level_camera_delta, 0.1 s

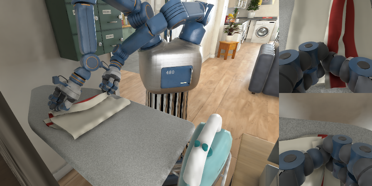R -332 311 503, -57 66 -49, -75 -18 63, 0, tips 0 -6 111, 16 6 113, -17 10 115. L -170 311 645, -31 62 -72, -78 28 57, 0, tips 0 8 111, 16 -6 113, -16 -11 115. Camera 1254, -2 46 89, 100 4 0

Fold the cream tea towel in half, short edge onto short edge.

R494514504500500500500t500504497i500498499m501493496 L493517504500500500500t500496497i500501500m501507496
